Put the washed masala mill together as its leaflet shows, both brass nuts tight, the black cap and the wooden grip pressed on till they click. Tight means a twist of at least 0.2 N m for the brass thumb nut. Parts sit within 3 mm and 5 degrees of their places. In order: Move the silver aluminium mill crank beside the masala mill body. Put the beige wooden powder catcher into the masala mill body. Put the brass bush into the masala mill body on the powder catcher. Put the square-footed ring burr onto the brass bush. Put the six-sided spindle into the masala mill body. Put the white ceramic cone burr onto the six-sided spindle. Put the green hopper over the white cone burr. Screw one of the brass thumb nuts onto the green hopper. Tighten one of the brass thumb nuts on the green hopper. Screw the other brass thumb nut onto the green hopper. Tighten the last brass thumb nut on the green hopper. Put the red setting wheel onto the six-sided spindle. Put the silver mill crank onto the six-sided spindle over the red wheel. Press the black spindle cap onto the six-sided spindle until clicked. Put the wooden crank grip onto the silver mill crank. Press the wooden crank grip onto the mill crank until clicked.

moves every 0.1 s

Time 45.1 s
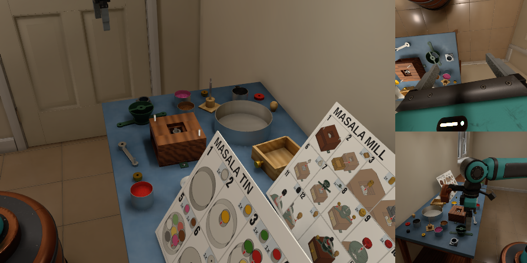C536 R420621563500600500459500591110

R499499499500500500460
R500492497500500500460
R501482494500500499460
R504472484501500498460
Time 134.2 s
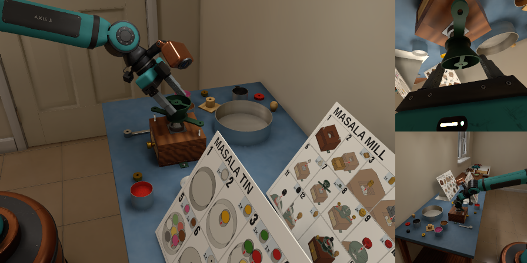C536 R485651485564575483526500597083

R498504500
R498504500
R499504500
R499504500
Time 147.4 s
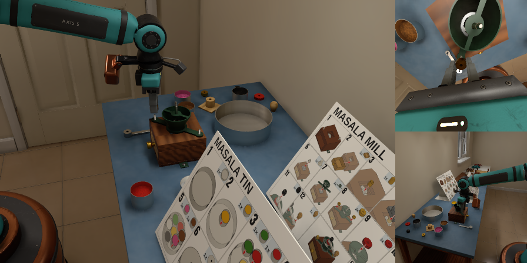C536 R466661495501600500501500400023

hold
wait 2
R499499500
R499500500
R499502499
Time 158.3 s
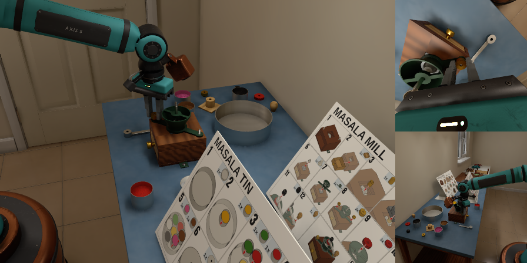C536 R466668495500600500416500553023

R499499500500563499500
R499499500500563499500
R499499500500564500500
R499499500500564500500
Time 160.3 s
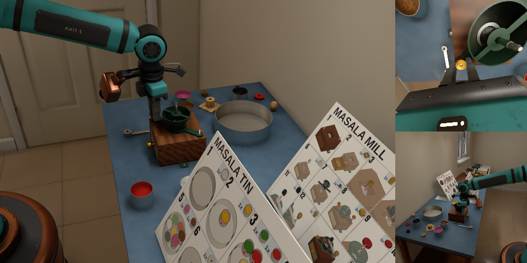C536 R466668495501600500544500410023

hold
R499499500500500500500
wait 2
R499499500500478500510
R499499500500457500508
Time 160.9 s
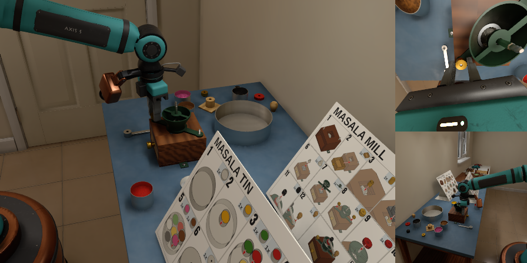C536 R466668495501600500555500417033

R499499500500440500500
R499499500499437500500
R499499500499436500500
R499499500499436499500
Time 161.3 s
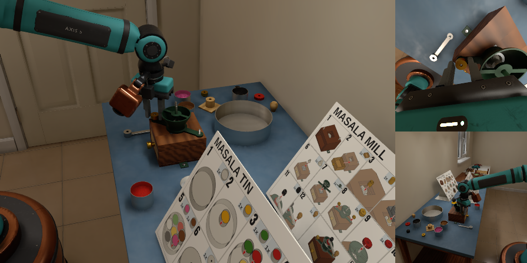C536 R466668495500600500598500479031

R499499500500437500500
R499499500500437499500
R500499500499437500500
R499499500499437499500
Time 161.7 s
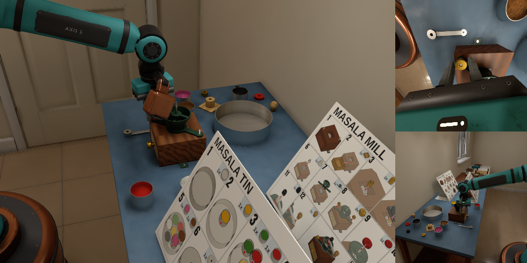C536 R466668495500600500584500554031

R499498500499437499500
R499498500500437499500
R499498500500437500500
R499499500500437500500
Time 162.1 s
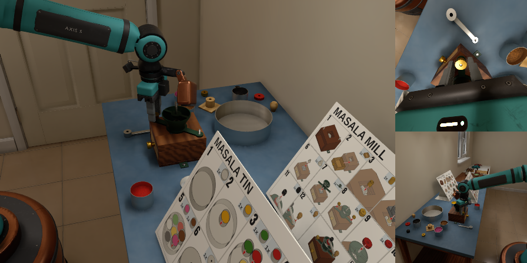C536 R466668495500600500522500597031

R499499500500437500500
R499499500500436500500
R499499500500436500500
R499499500500437500500
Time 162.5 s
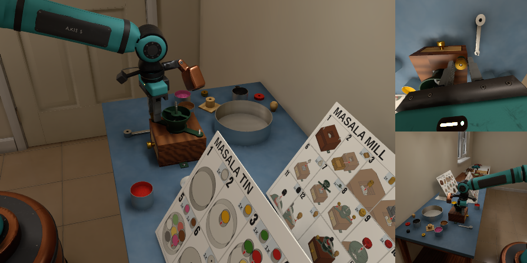C536 R466668495500600500447500585031

R499499500500437499500
R499499499500437499500
R499499499500437500500
R499499500500437500500
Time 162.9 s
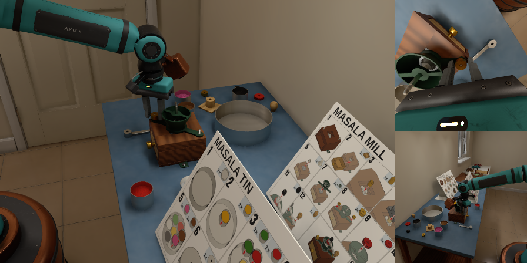C536 R466668495501600500403501523031

R500499500500437500500
R499498500500437500500
R499498500499437500500
R499499500499436500500
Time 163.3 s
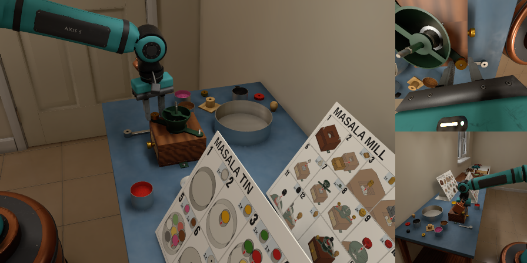C536 R466668495501600500415501448031

R499499500499436500500
R500499500499437500500
R499499500499437500500
R499499500500441500500
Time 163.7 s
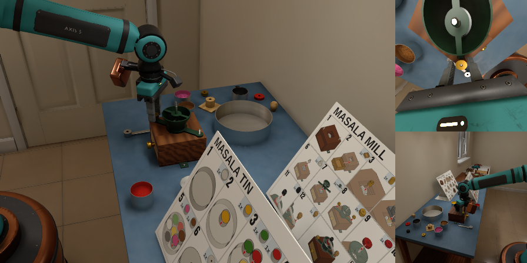C536 R466668495501600500477500403031

R499499500500458500500
hold
hold
hold
hold
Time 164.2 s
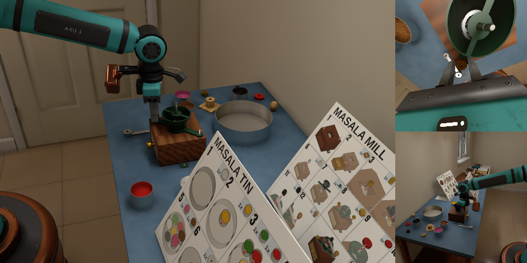C536 R466668495501600501504500400031

R499499500500522500469
R499499500500543500500
R499499500500560500500
R499499500501563500500
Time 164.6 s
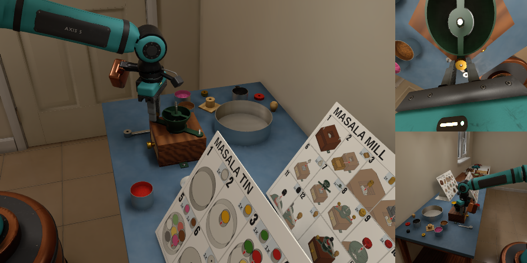C536 R466668495501600500464500407023

R499499500501564500500
R499499500501563500500
R499499500501563500500
R499499500501563500500
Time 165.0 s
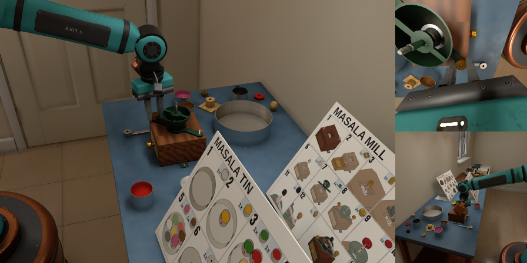C536 R466668495501600500409500460023

R499499501501564500500
R499499501501564500500
R499499501501563499500
R500499500501563499500
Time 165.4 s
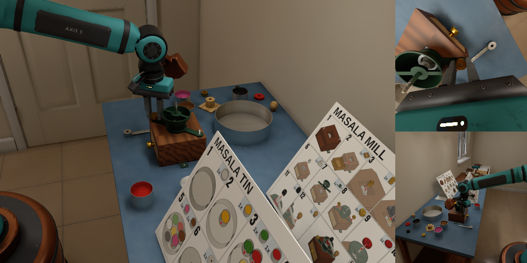C536 R466668495500600500407500536023

R500499500500563499500
R500499500500563500500
R500499500500563500500
R500499500500563500500
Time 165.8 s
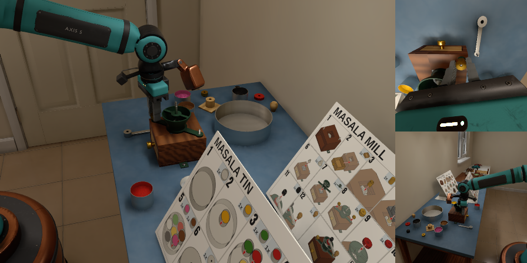C536 R466668495500600500459500591023

R500499500500564499500
R500499500500564499500
R500499500500564499500
R500499500501563500500
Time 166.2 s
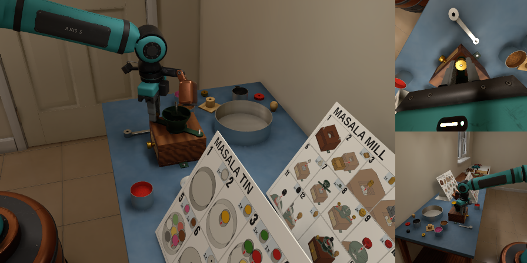C536 R466668495500600500536500593023

R500499500501563500500
R500499500501563500500
R500499500500563500500
R500499500500561500500
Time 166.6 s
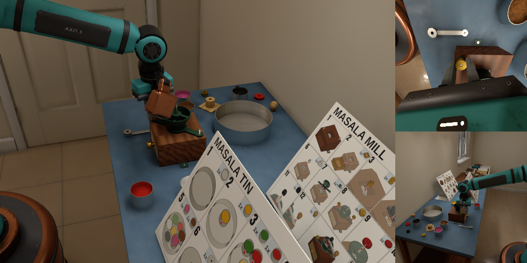C536 R466668495500600500591500541023

R500499500500549500500
R500499500500535500500
R500499500500525500500
R499499500500521500500
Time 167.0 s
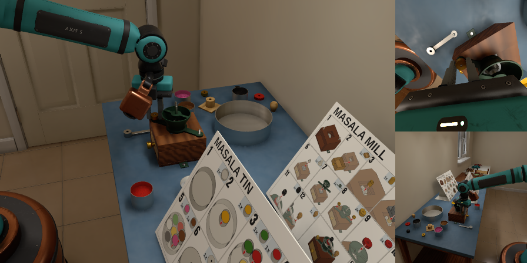C536 R466668495500600500600500492023

R499499500500521500500
R499499500500523500500
R499499500500535500500
R499499500501549500500
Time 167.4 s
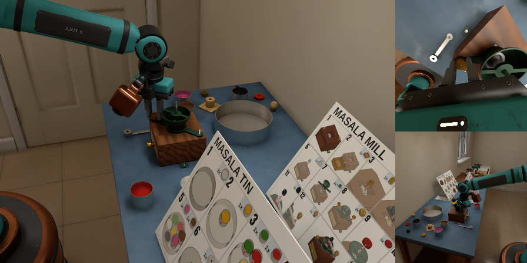C536 R466668495500600500592499462023

R499499500501559500500
R499499500501559500500
R499499500500542500500
hold
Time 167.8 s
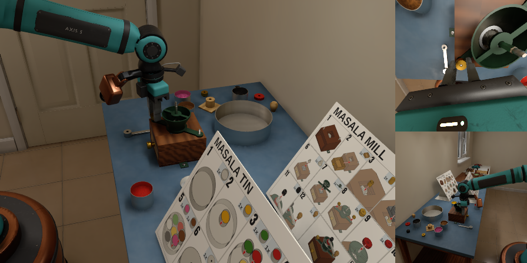C536 R466668495501600500548500412023

hold
hold
hold
R499499500500478500510
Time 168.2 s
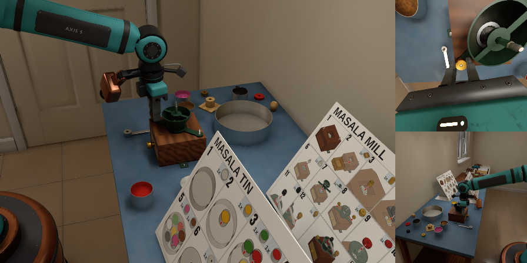C536 R466668495501600500544500410023

R499499500500457500508
R499499500500440500500
R499499500500437500500
R499499500500436499500
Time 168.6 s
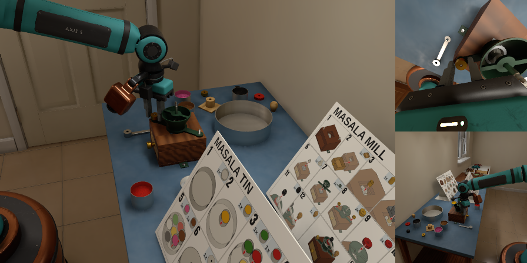C536 R466668495500600500592500460031

R499499500499437499500
R499499500499437499500
R499499500499437500500
R499499500500436500500
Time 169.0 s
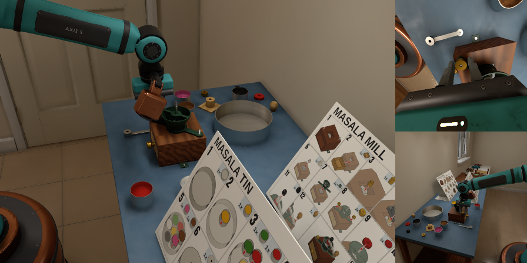C536 R466668495500600500593500536031

R499498500500437500500
R499498500500437499500
R499498500500437499500
R499499500500436499500
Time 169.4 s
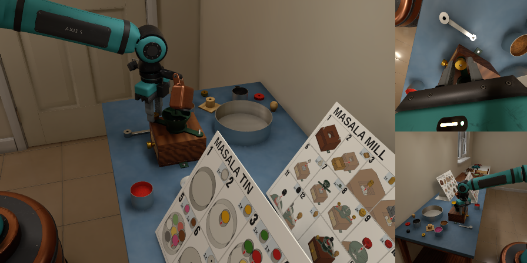C536 R466668495500600500541500591031

R499499500499437499500
R499499500499437499500
R499499500500437500500
R499499499500437500500
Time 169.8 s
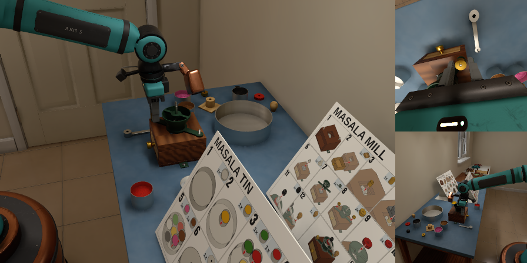C536 R466668495501600500464500593031

R500499499500437500500
R499499500500437500500
R499498500500436500500
R499499500500436500500
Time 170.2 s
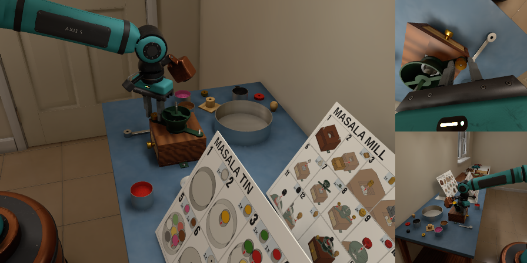C536 R466668495501600500409501541031

R499498500500437500500
R499499500500437500500
R499499500500437500500
R499499500500437500500
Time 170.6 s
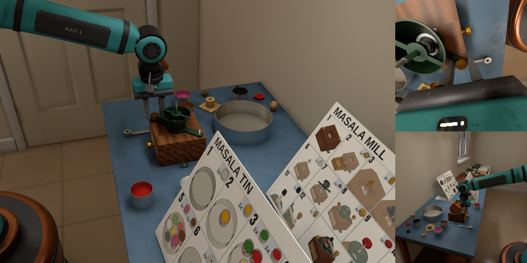C536 R466668495501600500406501465031

R499499500499437500500
R500499500499437500500
R500499500499437500500
R499499500500437500500
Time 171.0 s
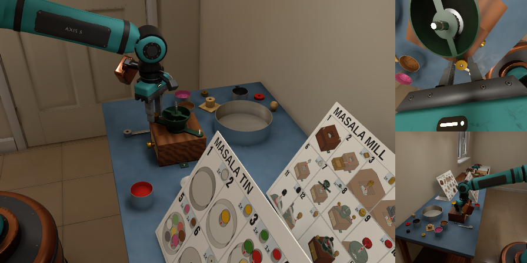C536 R466668495501600500458500409031

R499499500500440500500
R499498500500458500500
R499498500499479500500
R499499500
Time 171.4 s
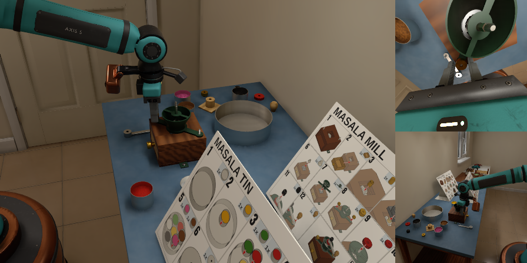C536 R466668495501600500504500400031

hold
hold
hold
R499498500500522500469
R499499500501544500500
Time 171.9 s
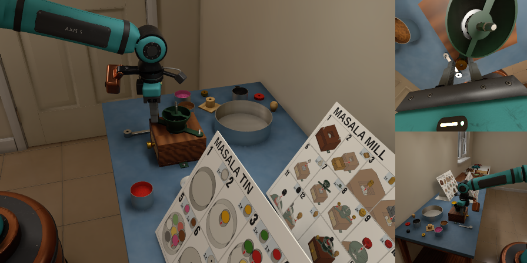C536 R466668495501600500499500400030

R499499500501560500500
R499499500501563500500
R499499500501563500500
R499499500501564500500
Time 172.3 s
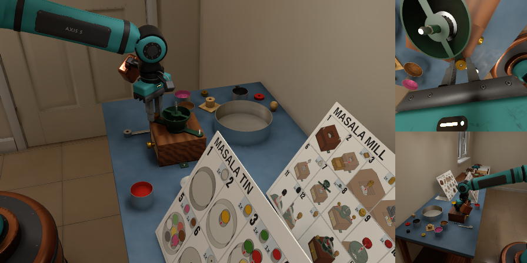C536 R466668495500600500431500428023

R499499500501564500500
R499499500501563499500
R499499500501563499500
R499499500501563499500
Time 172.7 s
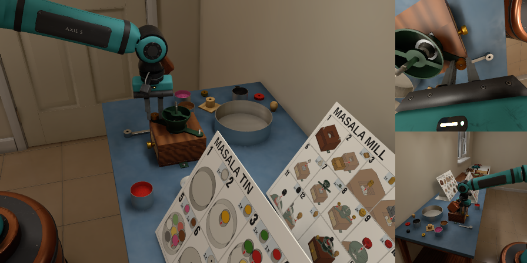C536 R466668495500600500400500498023

R499499500501563499500
R500499500500561499500
R500499500500549500500
R500499500500535500500
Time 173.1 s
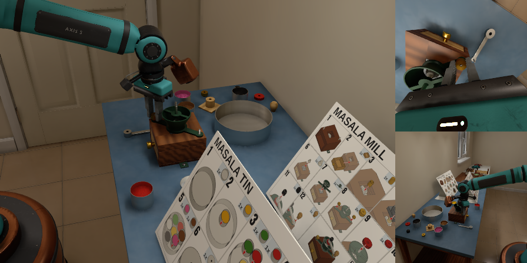C536 R466668495500600500424500566023

R500499500500525500500
R500499500500521499500
R500499500500521499500
R500499500500523500500
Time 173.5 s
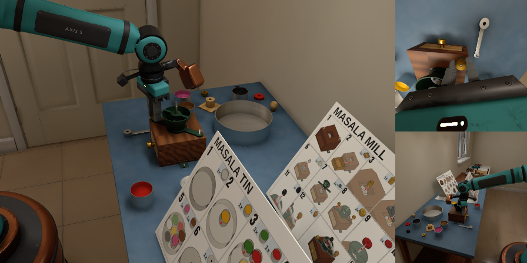C536 R466668495500600500447500585023

R500499500500535500500
R500499500500549500500
R500499500500559499500
R500499500500560499500
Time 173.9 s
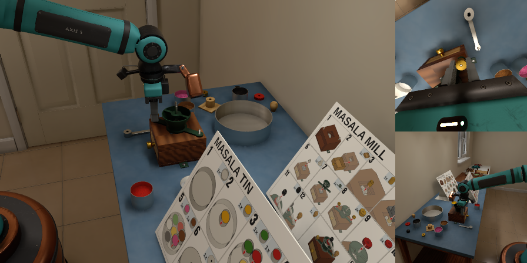C536 R466669495500600500497500600023

R500499500500549499500
R500499500500535500500
R500499500500525500500
R500499500500521500500
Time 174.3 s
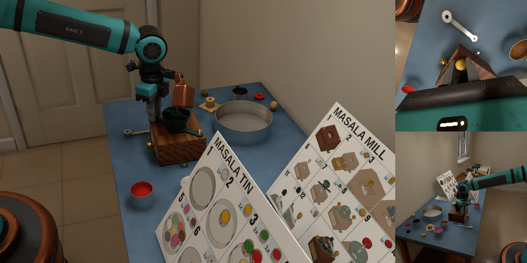C536 R466669495500600500546500589023

R500499500500521499500
R500499500500523499500
R500499500501535499500
R500499500501549500500
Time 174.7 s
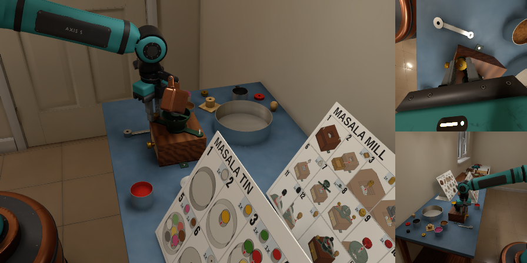C536 R466669495500600500571500571023

R500499500501559500500
R500499500500563500500
R500499500500563500500
R500499500500561500500
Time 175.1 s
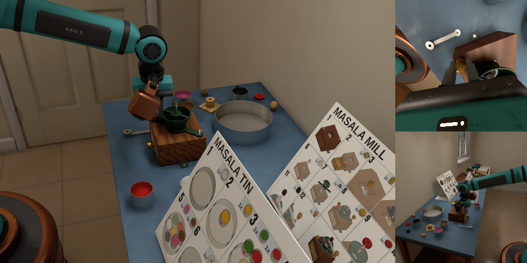C536 R466669495500600500600500504023

R499499500500549500500
R499499500500535500500
R499499500500525500500
R499499500500521500500
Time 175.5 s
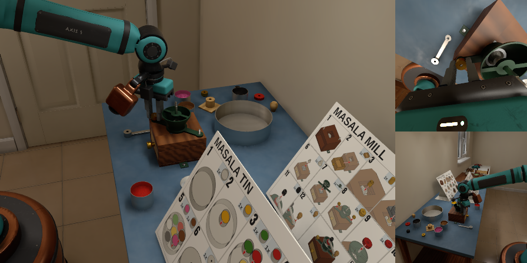C536 R466669495500600500589500454023

R499499500500521500500
R499499500501523500500
R499499500501535500500
R499499500501546500500
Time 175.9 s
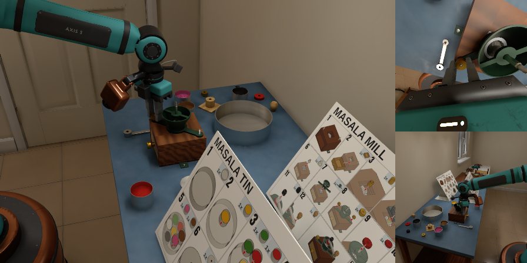C536 R466669495500600500571500430023

R499499500500538500500
hold
hold
hold
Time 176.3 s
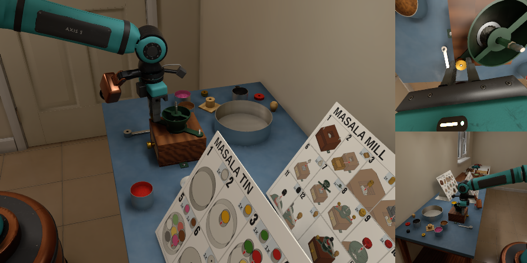C536 R466669495500600500544500410023

hold
R499499500500478500510
R499499500500455500508
R499499500500437500500
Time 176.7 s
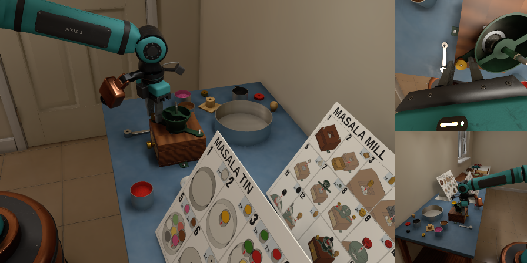C536 R466669495500600500570500429031

R499499500500434499500
R499499500500433499500
R499499500499433499500
R500499500499433500500
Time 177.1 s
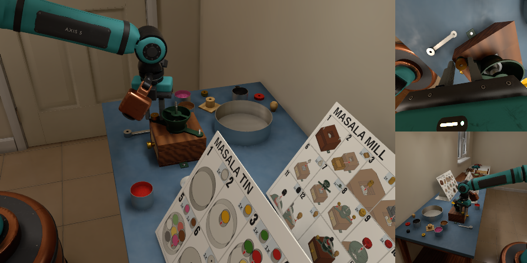C536 R466669495501600500600499504031

R500499500499434500500
R499499500500434500500
R498498500500434499500
R498498500500434499500
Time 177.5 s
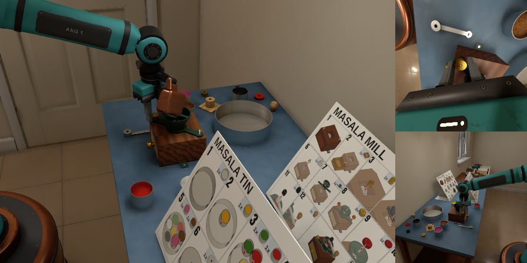C536 R466669495500600500566500575031

R499499500500434499500
R500499500500434499500
R500499500500433499500
R499498500499433499500
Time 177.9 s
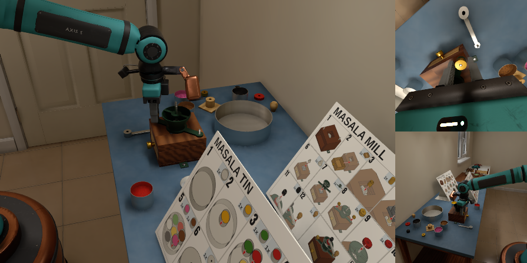C536 R466669495501600500490500599031

R499499500499434500500
R499499500500434500500
R499499499500438500500
R499499499500456500500
